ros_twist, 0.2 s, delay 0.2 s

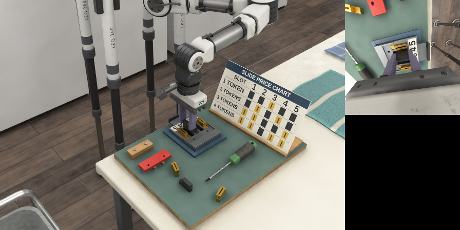R 652 -157 74, 1 0 -100, -99 -14 -1, 32. Camera 1483 -721 915, -66 41 -63, 52 85 0

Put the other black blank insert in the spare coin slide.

twist: {linear: {x: 0.001, y: 0.003, z: -0.034}, angular: {x: -0.04, y: 0.02, z: -0.01}}
gripper: {position: 0.000}
